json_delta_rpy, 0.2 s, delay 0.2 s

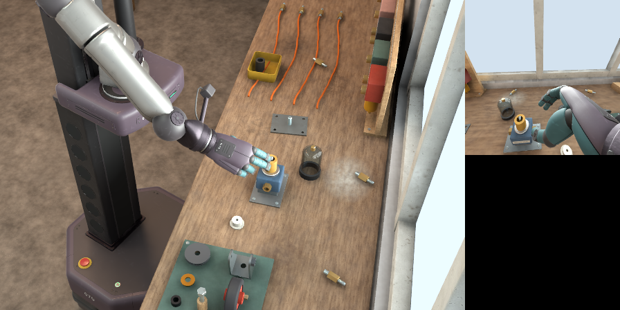R 520 -53 163, 12 61 -78, 99 -3 13, 45, tips 15 17 124, 23 77 125, 7 77 126, -10 41 66, -21 39 59. Base. Camera 1037 -911 1179, -39 58 -71, 82 57 1

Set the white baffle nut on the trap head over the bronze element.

{"arm": {"position": {"x": 2.9, "y": -22.4, "z": -4.1}, "rotation": {"roll": -10.8, "pitch": -1.1, "yaw": 12.4}}}
